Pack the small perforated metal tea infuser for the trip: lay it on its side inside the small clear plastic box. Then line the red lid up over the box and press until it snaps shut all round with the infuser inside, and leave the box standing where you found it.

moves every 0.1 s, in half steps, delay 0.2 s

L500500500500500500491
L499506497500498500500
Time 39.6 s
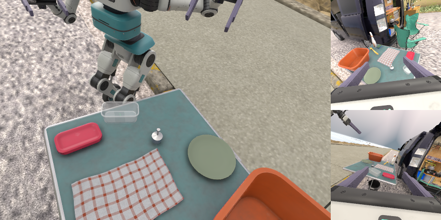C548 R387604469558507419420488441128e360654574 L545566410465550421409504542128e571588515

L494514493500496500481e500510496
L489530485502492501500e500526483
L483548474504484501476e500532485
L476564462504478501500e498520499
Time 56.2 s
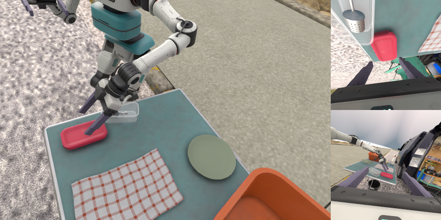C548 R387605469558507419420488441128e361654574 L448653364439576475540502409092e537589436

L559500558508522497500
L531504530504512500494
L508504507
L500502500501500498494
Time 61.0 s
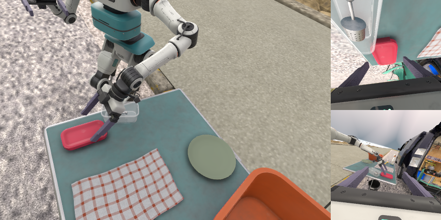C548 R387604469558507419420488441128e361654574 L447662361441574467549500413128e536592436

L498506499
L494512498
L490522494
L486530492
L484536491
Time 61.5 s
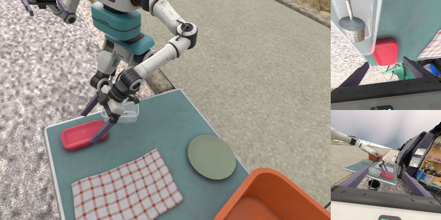C548 R387604469558507419420488441128e361654574 L445664361441574467549500413128e535593435

L484536491
L488528493
L491518494
L497510497
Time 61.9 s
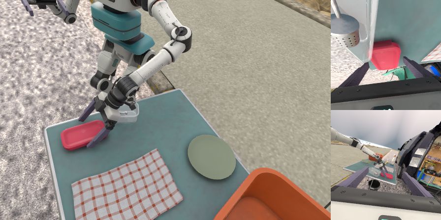C548 R387604469558507419420488441128e361654574 L442672359441574467549500413128e530596433

L498504499
hold
L500498500500500500492
L500500500
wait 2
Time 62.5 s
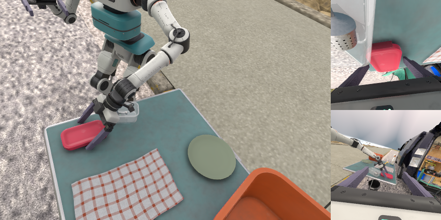C548 R387604469558507419420488441128e361654574 L441673359441574467549500413128e529597433

L500500500500500500492
hold
L500500500500500500492
hold
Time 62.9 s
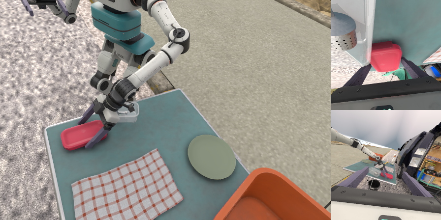C548 R387604469558507419420488441128e361654574 L441673359441574467549500413112e529597433

L500500500500500500492
hold
L500500500500500500492
hold
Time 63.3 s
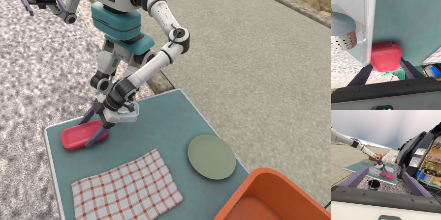C548 R387604469558507419420488441128e361654574 L441673359441574467549500413097e529597433

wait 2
L499492497
L497480497
L495460496
L497442497
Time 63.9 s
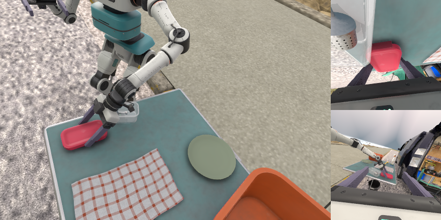C548 R387604469558507419420488441128e361654574 L441672358441574467549500413097e529596432

L500428500500502500500
L508428507500506500500
L523442524503510499500
L540462540508516497500
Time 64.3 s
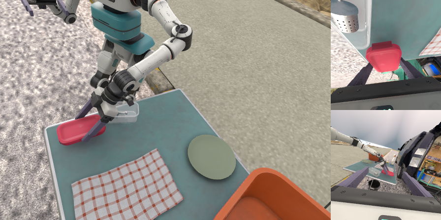C548 R387604469558507419420488441128e361654574 L442657359441574468547500412097e532591433

L558482555509520495500
L566494565508524497500
L573504570510526497500
L574508568510526496500
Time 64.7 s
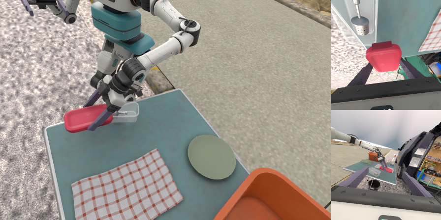C548 R387604469558507419420488441128e361654574 L453651370439577481534503406097e542589440

L564508560509522495500
L553508551508518497500
L537508536506512496500
L525504523505508498500
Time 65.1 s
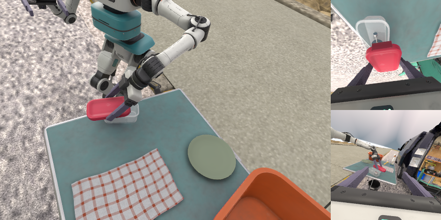C548 R387604469558507419420488441128e361654574 L466652382439579494520508402097e551587447

L514502512503506499500
L507502505
L501502503
hold
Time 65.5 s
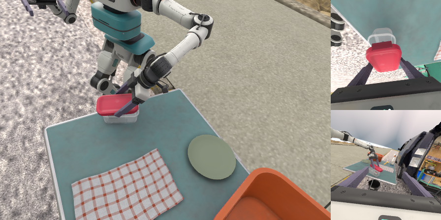C548 R387604469558507419420488441128e361654574 L471653387440580500514510402097e552587449

L500500500
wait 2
L502504501
L501512503501500498500
L501516503
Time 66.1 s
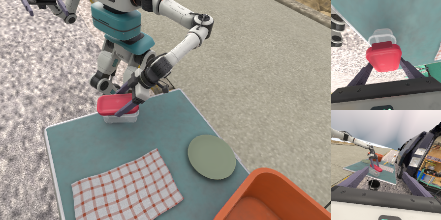C548 R387604469558507419420488441128e361654574 L471653387440580500514510402097e552587449

L501518503
L502518501
L502514501
L501510503
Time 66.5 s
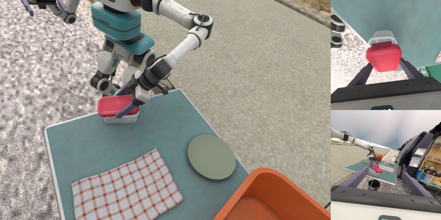C548 R387604469558507419420488441128e361654574 L472657388441581500514511402097e552587449

L500506504
L500502504
L500500504
L500500504494500500500
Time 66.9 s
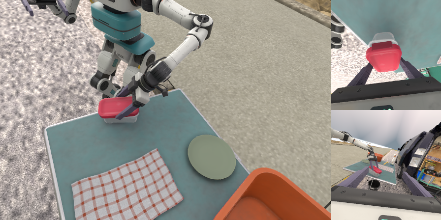C548 R387604469558507419420488441128e361654574 L472659388441581500514510402097e552587449

L500502504489502500500
L503502503487502499500
L504502501487502499500
L504502501
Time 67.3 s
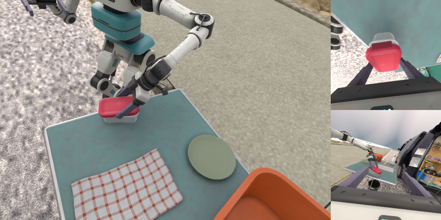C548 R387604469558507419420488441128e361654574 L472659389441581496513505401097e554586452

L506502502498500499500
L506502500
hold
L504502501500500504500
